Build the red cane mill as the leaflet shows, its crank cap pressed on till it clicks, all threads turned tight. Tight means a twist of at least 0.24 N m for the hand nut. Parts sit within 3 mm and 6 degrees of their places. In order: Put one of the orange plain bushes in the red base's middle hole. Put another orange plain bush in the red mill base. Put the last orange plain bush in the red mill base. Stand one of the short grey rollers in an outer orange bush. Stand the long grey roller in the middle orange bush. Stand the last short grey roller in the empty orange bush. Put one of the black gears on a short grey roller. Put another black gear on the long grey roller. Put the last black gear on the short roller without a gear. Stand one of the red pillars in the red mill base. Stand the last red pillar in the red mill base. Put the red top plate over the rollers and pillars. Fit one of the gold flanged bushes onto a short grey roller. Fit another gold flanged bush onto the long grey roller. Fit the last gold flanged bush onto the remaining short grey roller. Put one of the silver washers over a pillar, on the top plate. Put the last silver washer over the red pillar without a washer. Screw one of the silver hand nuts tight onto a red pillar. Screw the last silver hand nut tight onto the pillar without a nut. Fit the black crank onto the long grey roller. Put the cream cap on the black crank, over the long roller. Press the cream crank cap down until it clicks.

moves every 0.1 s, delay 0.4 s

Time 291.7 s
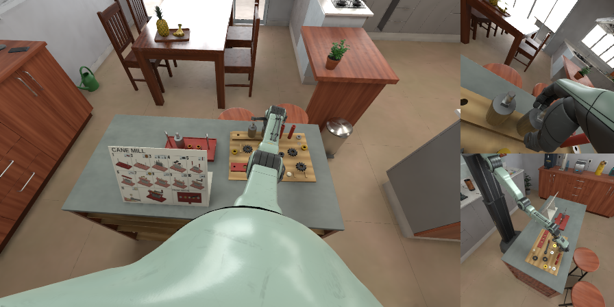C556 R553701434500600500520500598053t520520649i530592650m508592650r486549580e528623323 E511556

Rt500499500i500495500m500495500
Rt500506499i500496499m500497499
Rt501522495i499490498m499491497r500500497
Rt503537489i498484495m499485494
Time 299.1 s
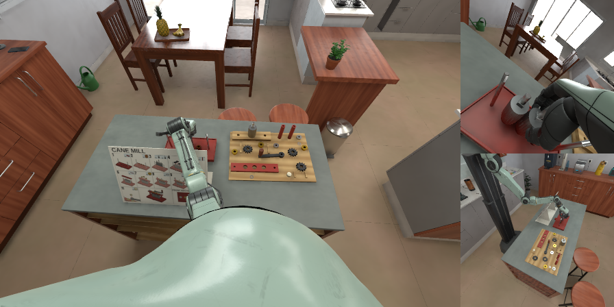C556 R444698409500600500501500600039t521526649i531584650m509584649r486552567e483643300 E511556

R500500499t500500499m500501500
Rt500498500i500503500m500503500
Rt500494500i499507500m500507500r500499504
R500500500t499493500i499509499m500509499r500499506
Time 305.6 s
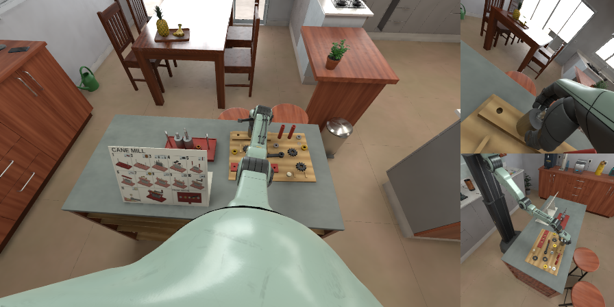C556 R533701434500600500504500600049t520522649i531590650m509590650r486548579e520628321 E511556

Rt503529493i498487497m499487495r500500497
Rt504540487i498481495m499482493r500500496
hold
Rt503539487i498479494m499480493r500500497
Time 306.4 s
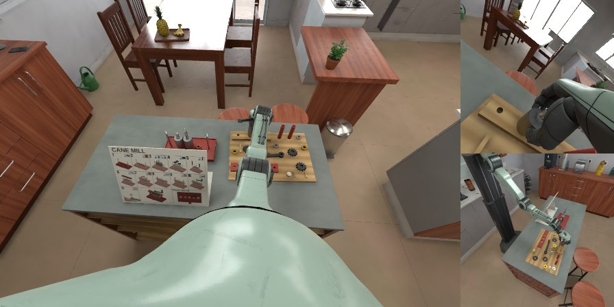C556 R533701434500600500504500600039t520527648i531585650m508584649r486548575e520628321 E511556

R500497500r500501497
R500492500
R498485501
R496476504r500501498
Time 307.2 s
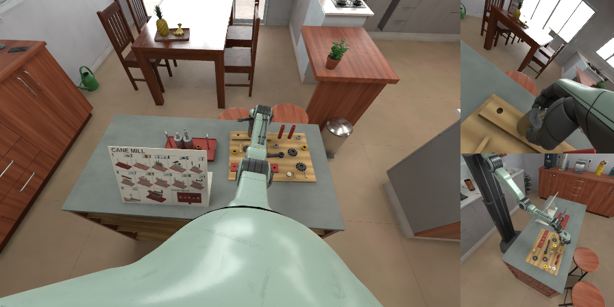C556 R532699434500600500504500600039t520526649i531585650m507584650r486550569e520628319 E511556

R454474509
R453475503
R452476496501501500500
R452478490
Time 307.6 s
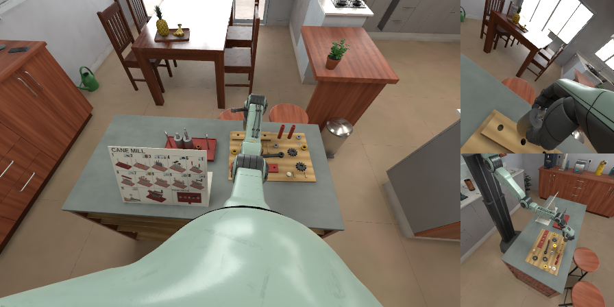C556 R520687439500600500505500600039t519526649i531584650m507584650r486551567e513625324 E511556

R453482485500501500500
R453484481
R455489475
R457492471
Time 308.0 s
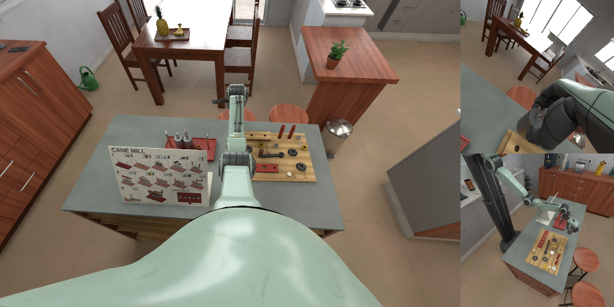C556 R502679440501600500505500600039t519526649i531584650m507584650r486551567e505626323 E511556

R459497468499501500500
R461502465
R466510465
R471519466500501500500
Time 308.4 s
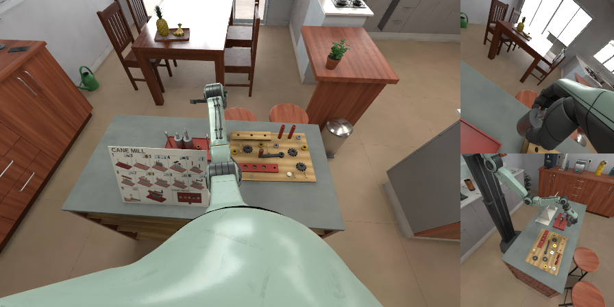C556 R479673430501600501507499600039t519526649i531584650m507584650r486551567e494634314 E511556

R479525473
R488529483
R495525492
R499517497
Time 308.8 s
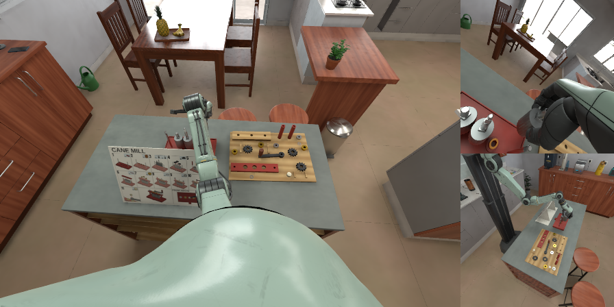C556 R462677415501600501508499600039t519526649i531584650m507584650r486551567e488643302 E511556

R501507500
R501501499
R500498499
hold
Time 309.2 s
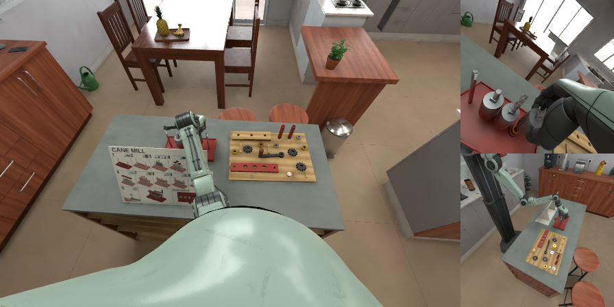C556 R457690408501600500509500600039t519526649i531584650m507584650r486551567e488646297 E511556

hold
hold
hold
hold
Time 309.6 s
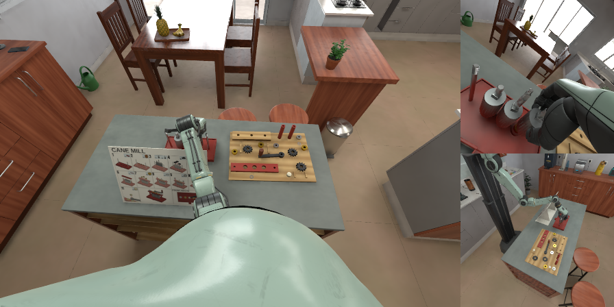C556 R457692408501600500509500600039t519526649i531584650m507584650r486551567e488646297 E511556

R501495498
hold
hold
hold
R499497500500500501500
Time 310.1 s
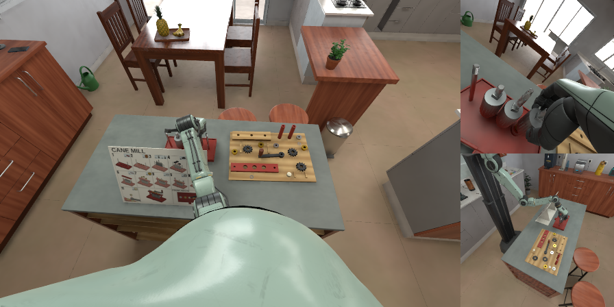C556 R457692408501600500508500600039t519526649i531584650m507584650r486551567e488646297 E511556

R498497500500499502500
R498497500
R498498500500499501500
R498498499
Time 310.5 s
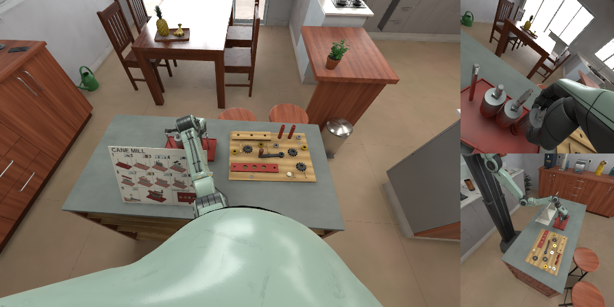C556 R457692408500600500508500600039t519526649i531584650m507584650r486551567e488646297 E511556

R499499499
R500499499t504539486i497479494m500480492r500501500
hold
R501498499
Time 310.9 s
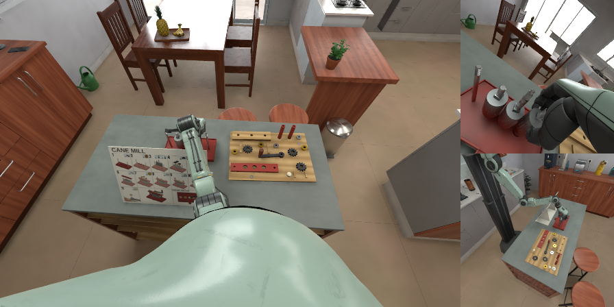C556 R456693408499600500507500600039t519526649i531584650m507584650r486551567e488646297 E511556

R500499499
R500500499
R500500500
R501502499
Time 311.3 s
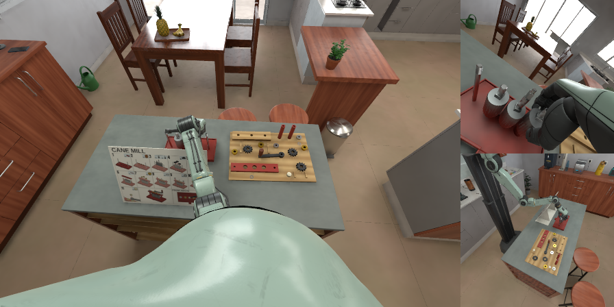C556 R456694408499600500507500600039t520526648i531584650m508584650r486552567e488646297 E511556

R501504499
R500503499
R500500499
hold
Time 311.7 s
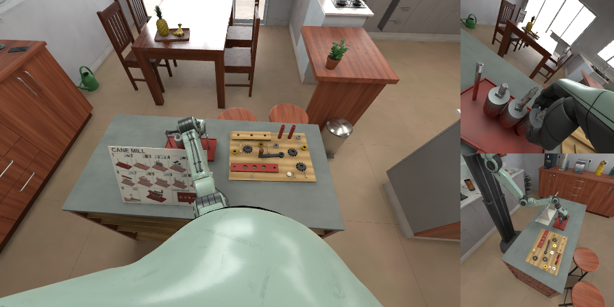C556 R456696408499600500507500600039t520526648i531584650m508584650r486552567e488646297 E511556

hold
R500500499t502521496i498489498m500490497
Rt500499500i500499500m500499500
Ri500501500m500501500
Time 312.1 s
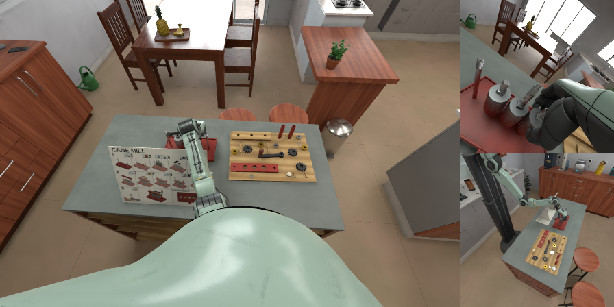C556 R456698408499600500507500600039t520526648i531584650m508584650r486552567e488646297 E511556

hold
Rt500501500i500501500m500501500
Rt500500499i500501500m500501500
Rt500496500i500505500m500505500r500500501
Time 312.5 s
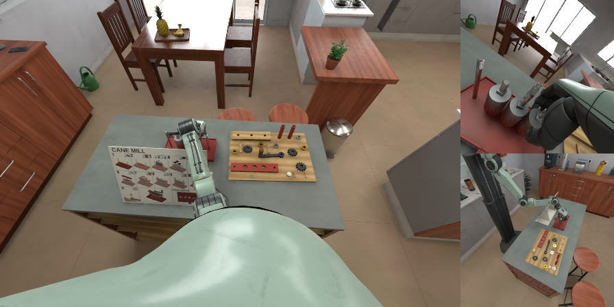C556 R456698409499600500507500600042t520524649i531585650m508585650r486552567e488646297 E511556

Rt500493500i499509500m500509500r500498505
Rr500499506
Rt500497500i500503500m500503500r500499506
Rt501500500r500499506
Rt500501500i500499500r500498505
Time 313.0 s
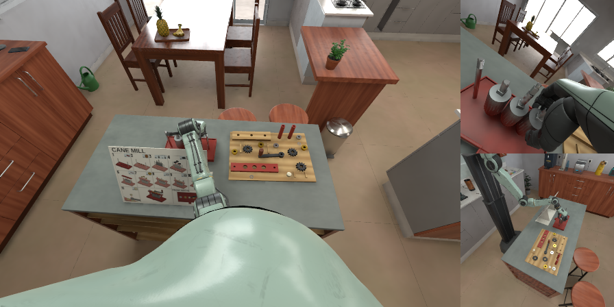C556 R456698409499600500507500600052t519520649i531591650m508591650r486551569e488646297 E511556

Rr500498504
hold
hold
hold
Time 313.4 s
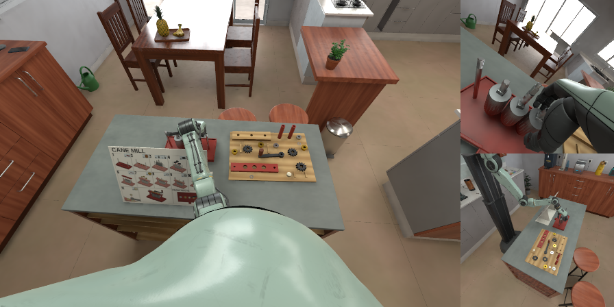C556 R456698409499600500507500600058t520517649i531595650m508594650r486549577e488646297 E511556

hold
R500501501
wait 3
R500497500
R500493500
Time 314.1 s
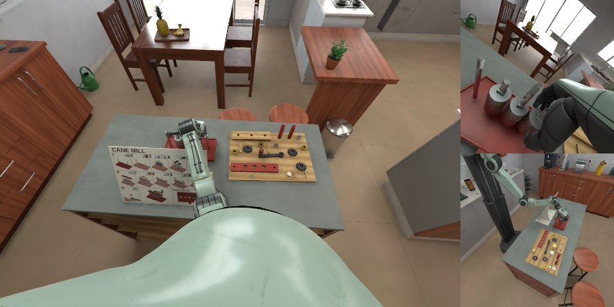C556 R456698409499600500507500600057t519518649i531594650m508594650r486548579e488646297 E511556

R500487500
R500482500
R500481500
R500483500
R500490500
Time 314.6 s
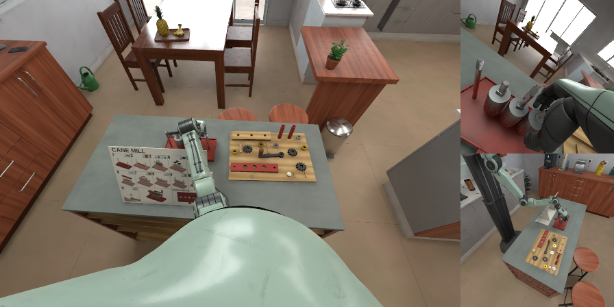C556 R456696409499600500507500600057t519518649i531594650m508594650r486548579e488646297 E511556

hold
R500500500
hold
hold
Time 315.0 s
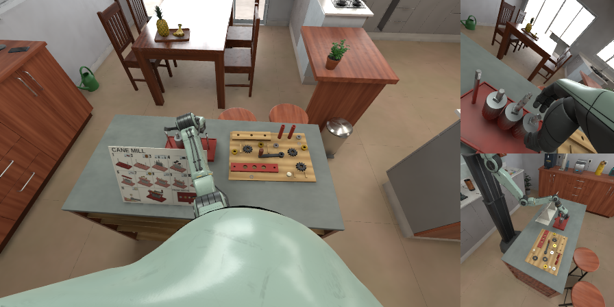C556 R456688409498600500507500600057t519518649i531594650m508594650r486548579e488645298 E511556

Rt500497501i499505501m500495497
Rt500488502i496515502m499475485
Rt500477500i494524500m499466467
Rt500475498i493523497m500469452
Rt500482497i493514496m502483462
hold
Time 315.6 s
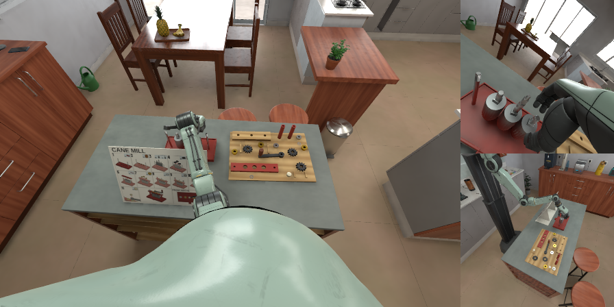C556 R456688409499600500507500600061t519513650i529601652m507584645r486548579e487645298 E511556

Rm500498492
Rm500500494
Rm500501496
hold
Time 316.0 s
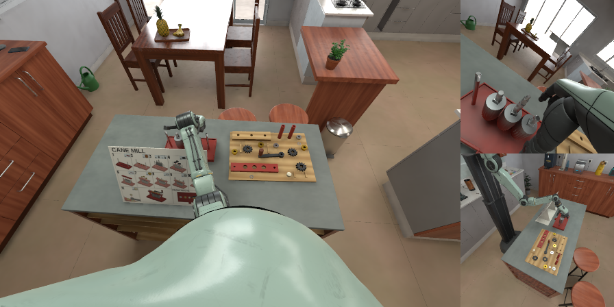C556 R456688409499600500507500600081t519488648i520624648m508552595r486548579e487645298 E511556

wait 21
R503495500t500507501i499492502
R507491500t500510501i499488502
R519492500500498501500t500512501i500487501
R533496500500496501500t500511500i500489500
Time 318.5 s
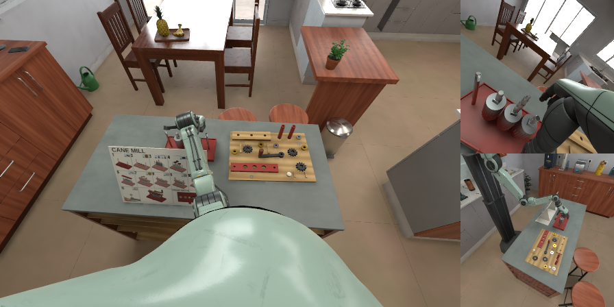C556 R456688409499600500507500600083t519487647i520625648m508552590r486548579e487645298 E511556

R544503500500495501500t500510500i500490500
R549509500500495501500t500510500i500490496
R550513500500495501500t500509496i501489490
R550516500500494501500t500510489i500495493
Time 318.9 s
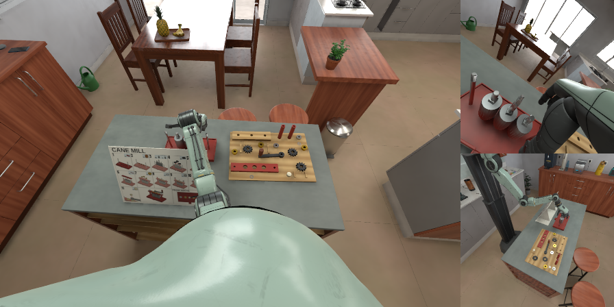C556 R462685409498600500505500600063t520499649i519611650m508552590r486548579e492647298 E511556

R549518500500494501500t500505494i500497493
R548518500500495501500t500499500i500499497
R548520500500495501500t500501497
R548521500500494501500t498503496
